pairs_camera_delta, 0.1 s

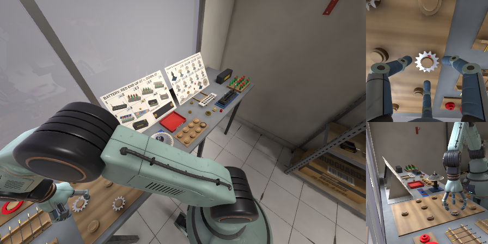R -454 337 533, 0 67 74, -92 29 -25, 70, tips 0 -43 147, 37 21 147, -37 21 146. Base. Camera 673, 0 -67 -74

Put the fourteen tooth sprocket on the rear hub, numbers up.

position x=-1 y=+1 z=+2 rotation rx=-0.1 ry=-0.3 rz=+0.2 grip=+1 index index_x=+0 index_y=+0 index_z=+0 middle middle_x=+1 middle_y=+0 middle_z=+0
